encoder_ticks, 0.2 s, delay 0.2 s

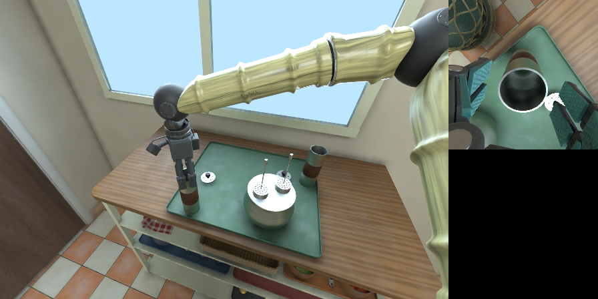R joints 119 9 76 111 115 73 -21, 528 194 181, 0 0 -100, 91 42 0, 84. Torso joints 592. Base. Camera 135 13 603, 77 12 -62, 16 -99 0
3405,2154,2918,3307,3356,2881,1809,84,592,0,0,2048

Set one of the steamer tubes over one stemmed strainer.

3393,2151,2903,3314,3338,2864,1817,85,592,0,0,2048
